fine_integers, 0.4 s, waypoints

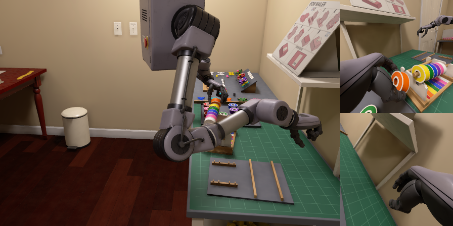R 410 -310 217, 42 0 -91, 88 25 41, 30, tips 15 24 124, 22 69 125, 5 69 126, -11 40 66, -27 38 59. L 341 333 138, -21 -56 -80, -72 64 -26, 52, tips 15 -13 125, 23 -80 126, 5 -80 125, -12 -42 56, -28 -40 51. Base. Camera -234 -1056 670, 20 90 -38, 98 -22 0
40988,-30981,21709,16928,21949,3771,2958,1466,2450,12404,2247,6930,12544,500,6885,12566,-1132,4019,6563,-2707,3772,5933,34086,33309,13754,9817,-24452,6505,5213,1493,-1292,12457,2348,-8010,12572,500,-8001,12503,-1174,-4249,5588,-2767,-3983,5126,0,0,0

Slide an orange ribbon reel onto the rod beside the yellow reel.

40984,-30998,21712,16930,21954,3775,2955,1477,2409,12480,2295,6885,12544,500,6890,12563,-1154,4030,6500,-2734,3765,5942,33368,32273,14007,9719,-21508,8025,3749,1492,-2792,12257,2260,-7222,12456,500,-7207,12339,-1163,-4253,5579,-2734,-3945,5151,-7,11,-1
